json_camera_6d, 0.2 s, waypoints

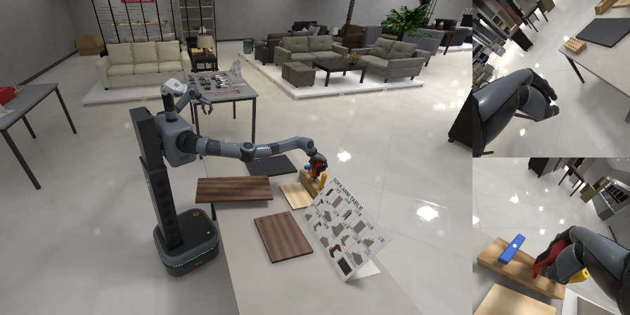R 504 66 1518, 2 84 54, 99 -10 13, 35, tips 21 23 123, 26 74 124, 6 75 125, -14 68 121. L -239 -370 1994, 1 83 55, -99 8 -10, 11, tips 17 -33 124, 25 -60 125, 6 -61 125, -14 -60 121. Base. Camera 1799, -1 -83 -56
{"right": {"position": [0.504, 0.066, 1.518], "rotation": [-0.162, -0.530, 0.832, 0.987, -0.101, 0.127], "gripper": 0.035, "thumb": [0.021, 0.023, 0.123], "index": [0.026, 0.074, 0.124], "middle": [0.006, 0.075, 0.125], "ring": [-0.014, 0.068, 0.121]}, "left": {"position": [-0.239, -0.370, 1.994], "rotation": [0.127, 0.546, -0.828, -0.992, 0.079, -0.100], "gripper": 0.011, "thumb": [0.017, -0.033, 0.124], "index": [0.025, -0.060, 0.125], "middle": [0.006, -0.061, 0.125], "ring": [-0.014, -0.060, 0.121]}, "base": [0.000, 0.000, 0.000]}

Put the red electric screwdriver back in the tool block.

{"right": {"position": [0.504, 0.067, 1.518], "rotation": [-0.162, -0.531, 0.832, 0.987, -0.103, 0.127], "gripper": 0.020, "thumb": [0.023, 0.047, 0.116], "index": [0.024, 0.058, 0.120], "middle": [0.006, 0.065, 0.122], "ring": [-0.015, 0.068, 0.121]}, "left": {"position": [-0.238, -0.370, 1.994], "rotation": [0.118, 0.547, -0.829, -0.993, 0.074, -0.093], "gripper": 0.012, "thumb": [0.017, -0.032, 0.124], "index": [0.025, -0.062, 0.125], "middle": [0.006, -0.061, 0.125], "ring": [-0.014, -0.060, 0.121]}, "base": [0.000, 0.000, 0.000]}
